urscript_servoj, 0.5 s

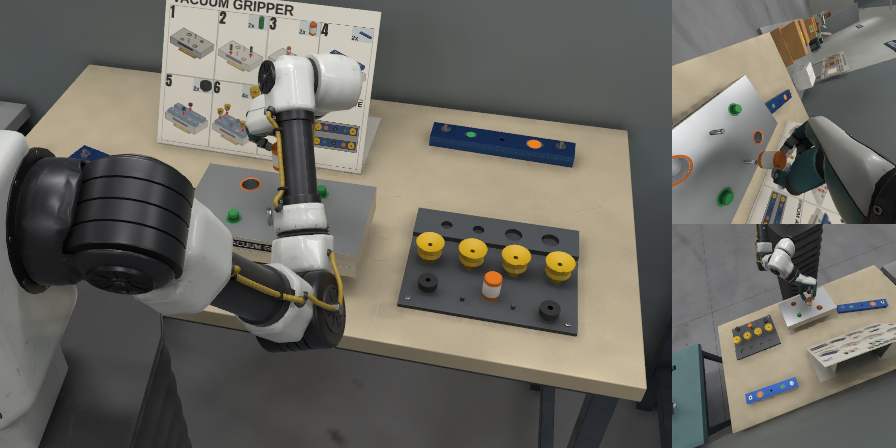R joints 22 22 111 53 -93 -69, 519 -240 189, 44 -8 -89, 18 98 0, 12, tips 15 28 124, 15 66 125, 7 45 63, -10 42 56, -22 41 51. Torso joints 434. Base. Camera -467 -394 938, 73 5 -68, 6 -100 -1
servoj([0.3892, 0.3801, 1.9287, 0.9278, -1.6258, -1.1990])
rq_move(223)
set_thumb([0.015, 0.028, 0.124])
set_index([0.015, 0.066, 0.125])
set_middle([0.007, 0.045, 0.063])
set_ring([-0.010, 0.042, 0.056])
set_little([-0.022, 0.041, 0.051])
set_torso([0.434])
set_base([0.000, 0.000, 0.0000])

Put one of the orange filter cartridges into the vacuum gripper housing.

servoj([0.4904, 0.2091, 1.6912, 0.9218, -1.7334, -1.5518])
rq_move(255)
set_thumb([0.016, 0.043, 0.120])
set_index([0.017, 0.052, 0.121])
set_little([-0.021, 0.041, 0.051])
